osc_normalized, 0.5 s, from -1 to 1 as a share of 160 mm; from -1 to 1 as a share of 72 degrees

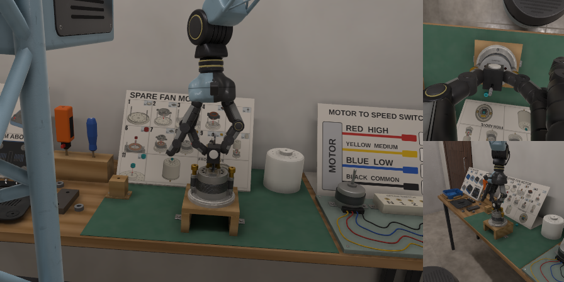R 554 -230 993, -18 -11 -98, -10 99 -10, 26, tips 0 -26 175, 30 102 174, 0 23 177, -30 95 177. Base. Camera -286 -278 1285, 95 6 -32, 9 -99 6

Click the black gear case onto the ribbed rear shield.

[-0.004, -0.003, -0.045, -0.009, -0.006, 0.005, 0.85, 0.000, 0.000, 0.000, 0.000, 0.000, 0.000, 0.000, 0.000, 0.000, 0.000, 0.000, 0.000, 0.000, 0.000, 0.000]
